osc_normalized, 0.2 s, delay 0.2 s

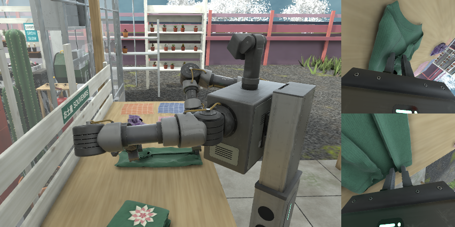R 331 -79 825, 17 -45 -87, 61 -65 46, 18. L 527 195 840, 44 -47 -76, 64 -43 64, 18. Base. Camera -317 902 1486, 61 -71 -36, -76 -65 0

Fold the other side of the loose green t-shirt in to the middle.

[-0.003, 0.003, 0.074, 0.061, 0.052, 0.000, 0.60, -0.029, 0.029, 0.059, 0.031, 0.017, -0.013, 0.62, 0.000, 0.000, 0.000]
